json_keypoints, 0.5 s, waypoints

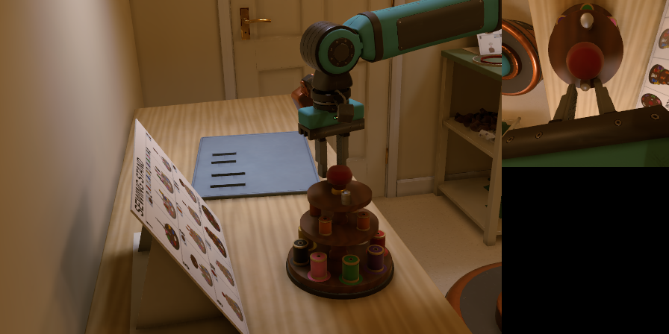R 649 -127 189, -1 1 -100, 99 -13 -1, 29. Camera 1229 633 601, -44 -81 -39, -87 50 -6
{"arm": {"points": [650.2, -127.8, 308.7, 624.6, -123.5, 188.9, 673.3, -130.1, 188.4]}}

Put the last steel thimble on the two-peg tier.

{"arm": {"points": [609.1, -119.0, 401.6, 558.6, -111.6, 282.1, 657.6, -125.0, 281.2]}}
